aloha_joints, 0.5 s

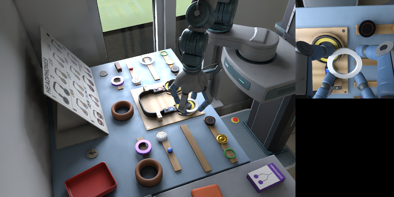R joints 44 -90 17 126 0 37 2, 397 109 69, 0 0 -100, 73 69 0, 66, tips 0 -42 157, 43 0 157, 0 43 157, -43 0 157. Torso joints 554. Camera 716 716 768, -19 -69 -70, -95 31 -5
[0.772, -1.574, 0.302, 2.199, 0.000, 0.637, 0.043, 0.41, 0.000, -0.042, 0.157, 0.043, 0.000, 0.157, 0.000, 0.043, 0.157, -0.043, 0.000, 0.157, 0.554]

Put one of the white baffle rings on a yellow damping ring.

[0.856, -1.571, 0.301, 2.311, 0.005, 0.532, -0.037, 0.32, 0.000, -0.035, 0.156, 0.031, 0.000, 0.154, 0.000, 0.032, 0.154, -0.031, 0.000, 0.154, 0.554]
